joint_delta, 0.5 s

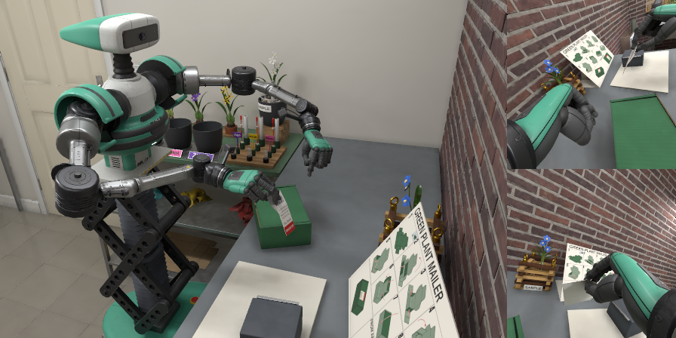R joints 68 60 -84 121 -12 -69 115, 575 -191 1075, 73 11 -68, 66 -38 65, 0, tips 15 40 123, 23 51 125, 6 51 125, -10 43 56, -22 42 50. L joints 89 34 -94 68 123 -41 -23, 616 52 1040, -7 -36 -93, -71 68 -20, 0, tips 21 -44 80, 18 -48 125, 6 -43 74, -10 -41 66, -22 -39 60. Torso joints 330. Base. Camera 869 -1102 1650, -32 83 -45, 94 34 -4

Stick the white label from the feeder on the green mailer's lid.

R444462481485349662629500t500509497i499495498m500496498r500500501l500500500 L498499500499501500498500t500499500i500500500m500500500r500500500l500501501 T501 B500500500
